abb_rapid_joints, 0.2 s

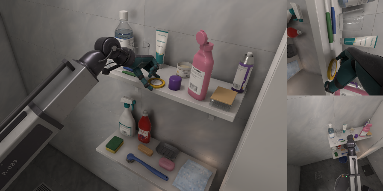R joints 55 120 149 -18 -67 -40, 380 -618 1361, -38 -59 -71, 84 -54 0, 49, tips 15 2 122, 16 95 121, 6 37 87, -9 31 79, -19 32 71. Torso joints 698. Camera -284 -421 1753, 81 -19 -55, -21 -98 4
MoveAbsJ [55.3,120.2,148.6,-18.4,-67.5,-39.6], vmax, fine, tool0;
g_MoveTo 48.8;
Set_thumb [15.2,1.8,122.2];
Set_index [15.6,94.6,121.1];
Set_middle [6.0,36.6,86.8];
Set_ring [-8.5,31.0,78.5];
Set_little [-18.6,32.2,70.8];
Set_torso [697.6];

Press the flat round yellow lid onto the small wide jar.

MoveAbsJ [55.4,120.2,146.2,-18.3,-67.3,-39.5], vmax, fine, tool0;
g_MoveTo 46.6;
Set_thumb [15.2,3.3,122.2];
Set_index [15.6,92.7,122.1];
Set_middle [6.6,36.2,86.2];
Set_ring [-8.6,30.8,78.2];
Set_little [-18.2,32.4,71.1];
